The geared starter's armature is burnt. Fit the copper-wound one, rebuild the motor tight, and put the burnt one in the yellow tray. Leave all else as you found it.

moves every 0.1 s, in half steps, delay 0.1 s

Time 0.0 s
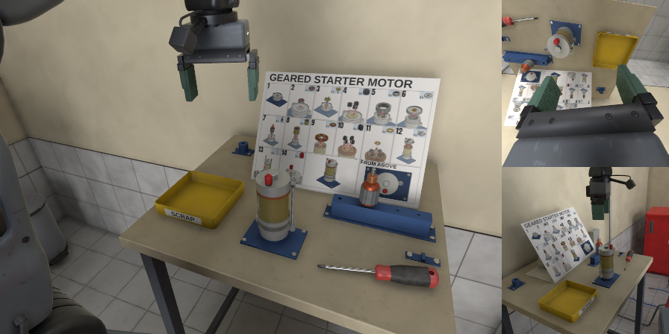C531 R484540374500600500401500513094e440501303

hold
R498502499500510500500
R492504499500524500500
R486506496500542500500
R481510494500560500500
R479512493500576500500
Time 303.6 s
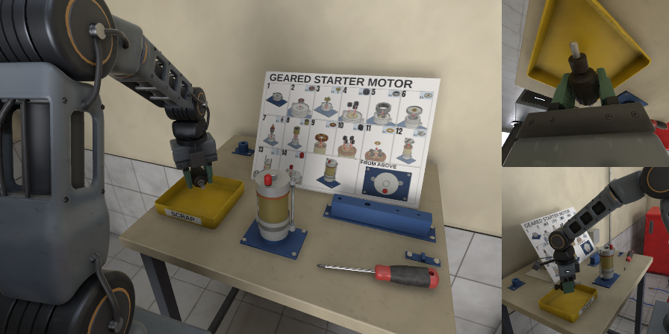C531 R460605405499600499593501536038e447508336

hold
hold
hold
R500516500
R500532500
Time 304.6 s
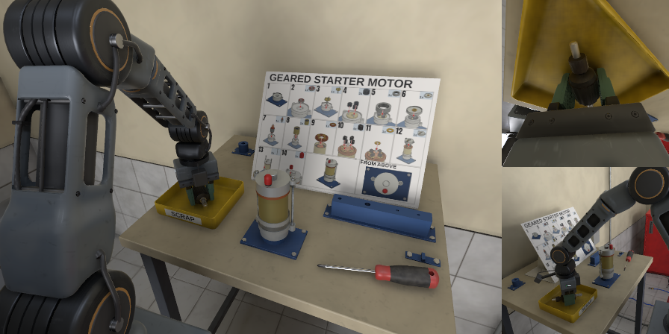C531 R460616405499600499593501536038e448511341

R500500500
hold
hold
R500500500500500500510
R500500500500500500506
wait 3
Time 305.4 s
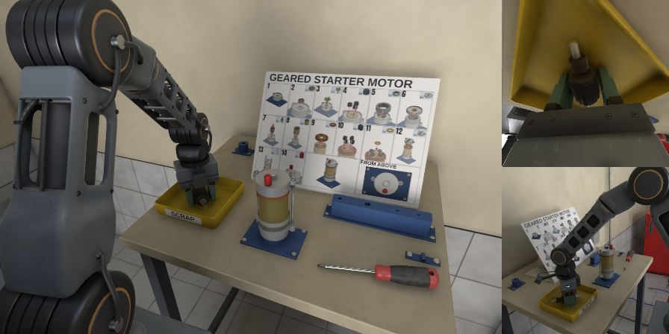C531 R460616405499600500593501536048e448511342

hold
hold
hold
hold
hold
R500478500500500500526
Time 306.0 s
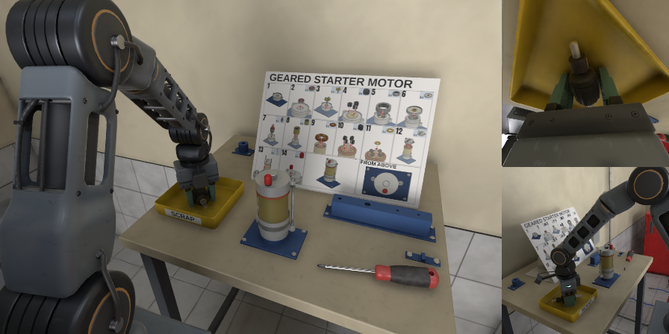C531 R460616405499600500593501536044e448511342

R500456500
R500442500
R500438500
R501426498500500500500
R501418498
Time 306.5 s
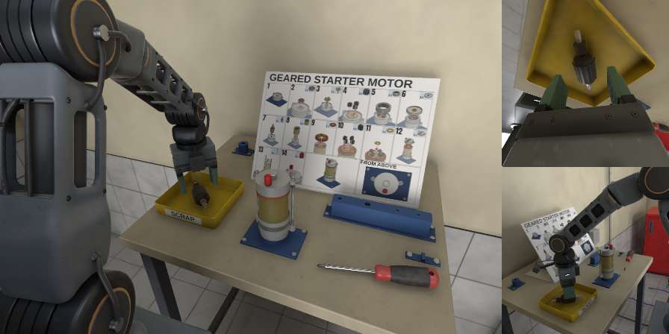C531 R460601405499600500593501536070e446507333

R500414500
R500418500
R500434500
R502456501
R502480501
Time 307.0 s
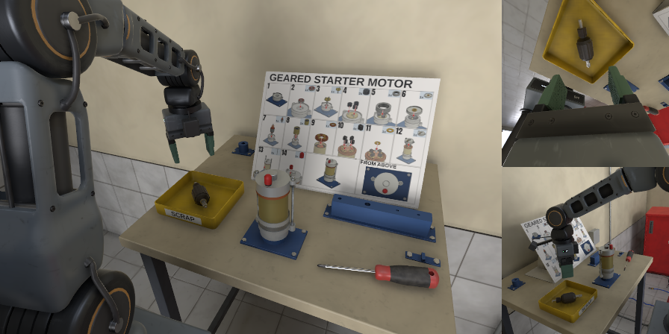C531 R460582405499600500593501536070e445504326

R500494500
hold
hold
hold
hold
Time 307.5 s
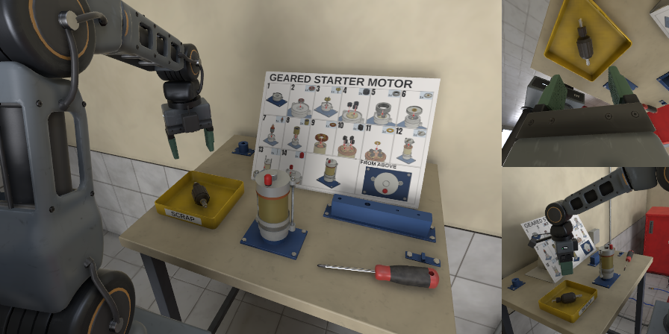C531 R460581405499600500593501536070e445504326

hold
hold
hold
hold
hold
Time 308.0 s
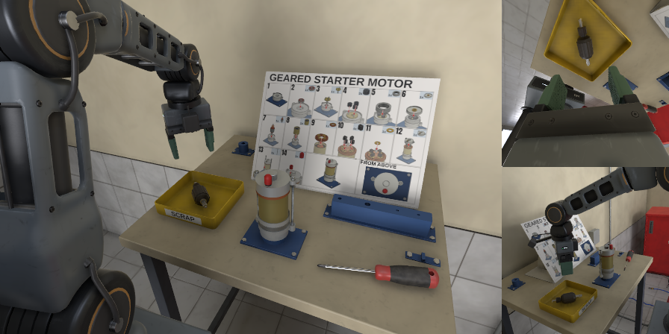C531 R460581405499600500593501536070e445504326

done
